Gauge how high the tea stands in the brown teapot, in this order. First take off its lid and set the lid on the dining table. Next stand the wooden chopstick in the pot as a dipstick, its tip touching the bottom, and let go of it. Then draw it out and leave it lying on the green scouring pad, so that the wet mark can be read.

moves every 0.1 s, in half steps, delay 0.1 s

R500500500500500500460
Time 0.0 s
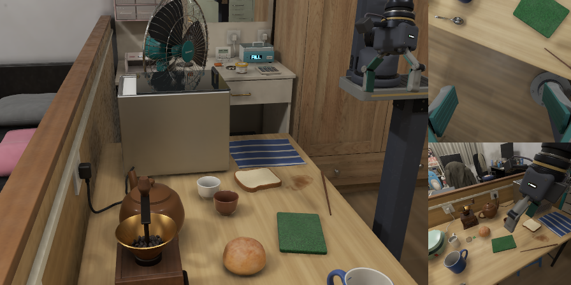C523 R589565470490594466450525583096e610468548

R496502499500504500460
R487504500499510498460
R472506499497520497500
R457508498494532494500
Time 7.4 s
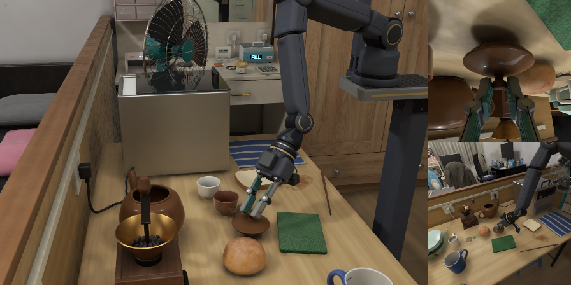C523 R520631463450571450571500429019e546522523

R500520500500500500517
R500510500
hold
hold
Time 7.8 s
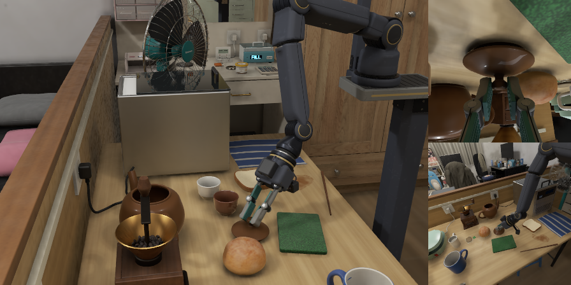C523 R520635463450571450571500429019e545526522

hold
hold
hold
hold
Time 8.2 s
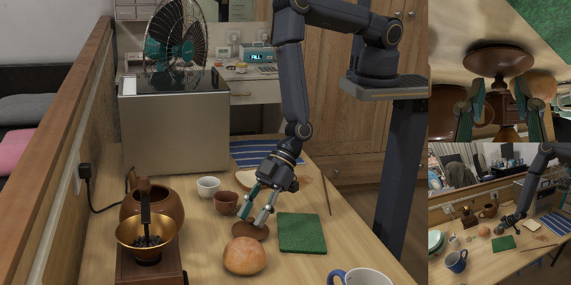C523 R521635463450571450571500429036e545526522

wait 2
R501488502
R503472503
R508450510499502496500
R515432518495506491493
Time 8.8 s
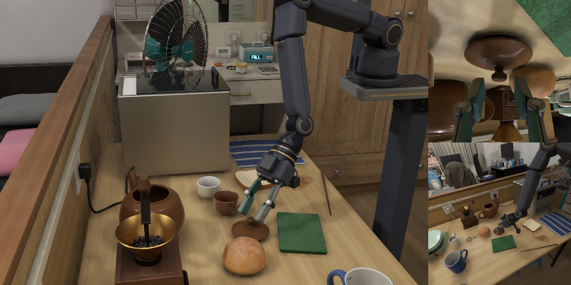C523 R521631464451571450571500429036e546524523

R523436534484520480500
R531452551473532467500
R535476557467538461500
R535496557466540457500e464522606
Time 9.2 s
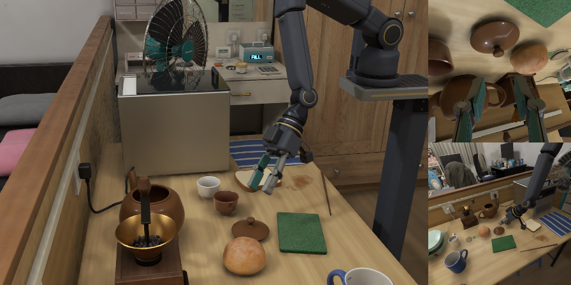C523 R527618473455573448555477420035e546511534

R533508556468542456500e464538608
R531510557469542456500
R533510556469542454500
R533510556471542453500
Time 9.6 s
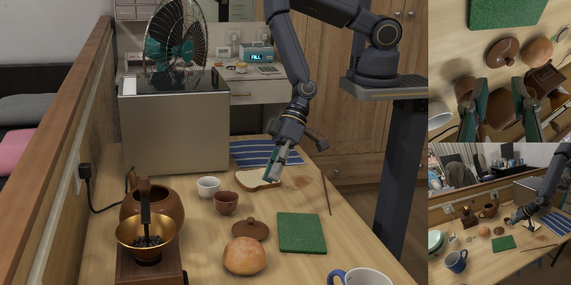C523 R534620485462573444515445418029e539518557

R533510556472540452500
R533510556475540454500
R533510556475540454500
R532510554476540451500
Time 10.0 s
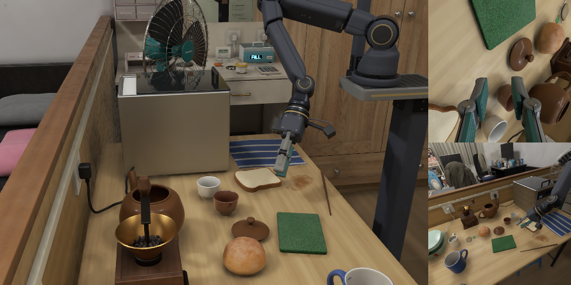C523 R542622498470574439469432434029e540529582

R532510554478542450500
R533510556480542450500
R535510556480540450500
R533510556480540450500
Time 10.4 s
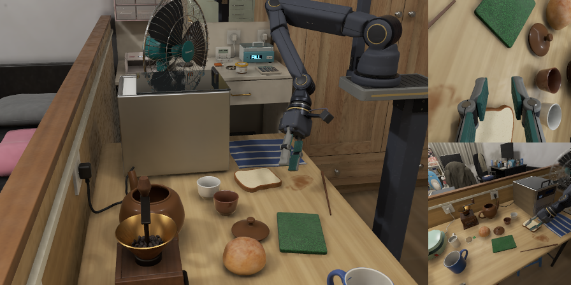C523 R549624510478573435427443462029e549539605

R535510556482540449500e561504563
R536512553484538448500e549484542
R539516550488534453500e531476523
R543520544492530458500e513474506
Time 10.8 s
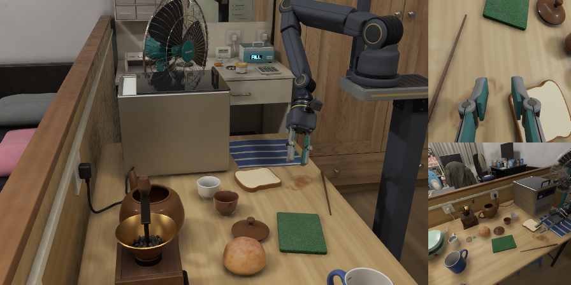C523 R557626522485570431404473494029e563541620

R554526534493526462500e503488501
R563532522494522470500e499516503
R561530510495514480500e496530501
R543522502e490526495
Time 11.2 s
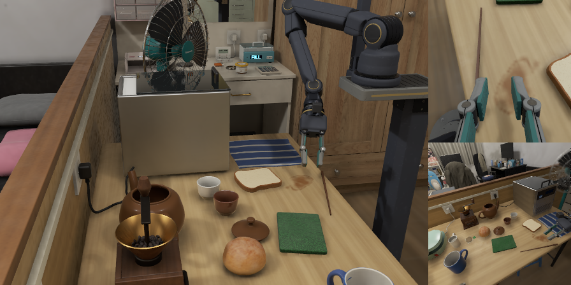C523 R569632529490569429401498513029e565540622

R525512498e488514491
R510504499e492504494
Re497500497
hold
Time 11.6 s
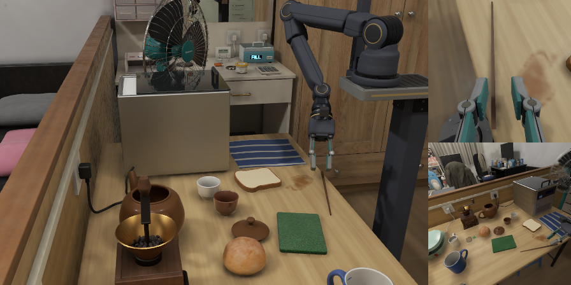C523 R574634529490569429401500514029e564544621

hold
R504508499
R510514499e488516491
R514520497e482520485
R514524497e479524484
